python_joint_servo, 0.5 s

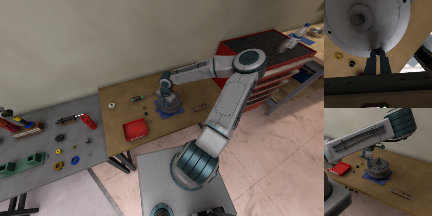R joints 53 64 71 124 -76 60 -66, 468 8 115, -1 1 -100, -77 -63 0, 7. Torso joints 597. Base. Head -12 55. Camera -6 135 797, 55 -12 -82, -22 -98 0
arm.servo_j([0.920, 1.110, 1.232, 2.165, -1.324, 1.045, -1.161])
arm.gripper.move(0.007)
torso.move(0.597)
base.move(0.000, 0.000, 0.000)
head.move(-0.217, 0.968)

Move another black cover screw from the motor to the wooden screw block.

arm.servo_j([0.956, 1.170, 1.289, 2.173, -1.363, 1.114, -1.890])
arm.gripper.move(0.000)
head.move(-0.216, 0.968)
